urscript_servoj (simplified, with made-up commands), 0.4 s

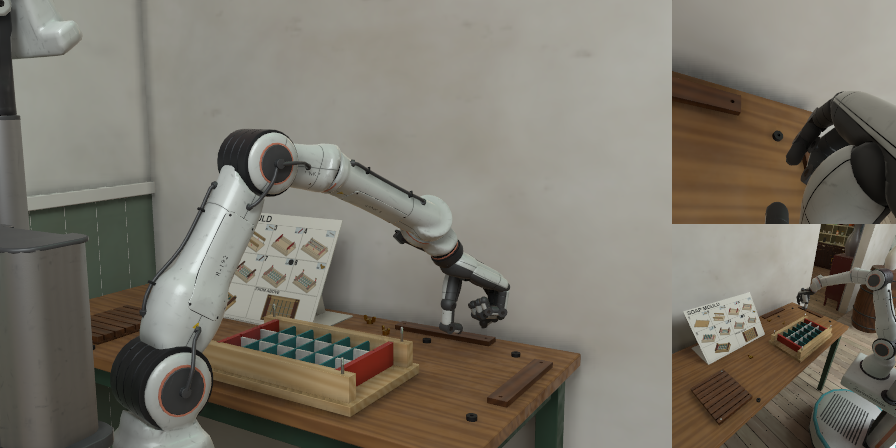R joints 16 25 90 -22 32 16, 748 -196 80, 4 2 -100, 88 -48 2, 29, tips 23 32 154, 24 102 156, 9 62 105, -14 57 94, -30 56 84. Torso joints 400. Base. Camera -652 -774 558, 83 54 -16, 54 -84 -2
servoj([0.2745, 0.4298, 1.5790, -0.3885, 0.5576, 0.2736])
rq_move(201)
set_thumb([0.023, 0.032, 0.154])
set_index([0.024, 0.102, 0.156])
set_middle([0.009, 0.062, 0.105])
set_ring([-0.014, 0.057, 0.094])
set_little([-0.030, 0.056, 0.084])
set_torso([0.400])
set_base([0.000, 0.000, 0.0000])

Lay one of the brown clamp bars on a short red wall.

servoj([0.2420, 0.5133, 1.4802, -0.7689, 0.7312, 0.7676])
set_middle([0.009, 0.062, 0.106])
set_base([0.000, 0.000, 0.0001])
